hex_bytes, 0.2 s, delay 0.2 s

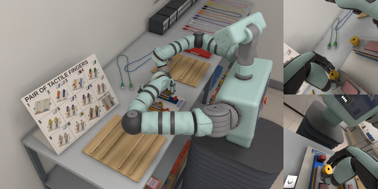R 157 928 1034, 0 100 0, 50 0 -87, 26, tips 12 20 104, 17 58 105, 3 59 105. L 33 929 984, 0 100 0, 71 0 -70, 25, tips 13 -20 104, 17 -59 105, 3 -58 105. Base. Camera 1847, 1 68 74, 100 -1 0

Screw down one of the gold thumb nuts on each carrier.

7FE8068057FE801839CC47FF8228008007E78008007E08008047FC7FB7F7807844CD58007DE800800819800800820800800800800
